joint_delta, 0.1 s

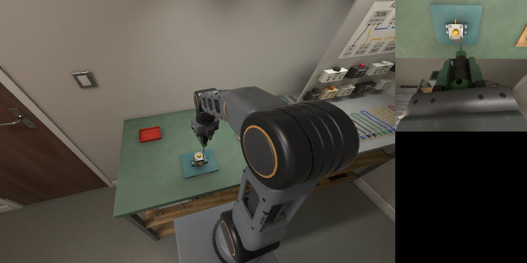R joints -2 1 120 0 59 -9, 410 10 233, 0 0 -100, 18 -98 0, 31. Torso joints 567. Base. Head -15 47. Camera 16 146 715, 66 -18 -73, -26 -97 0

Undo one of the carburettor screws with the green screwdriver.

R501502503499495194492
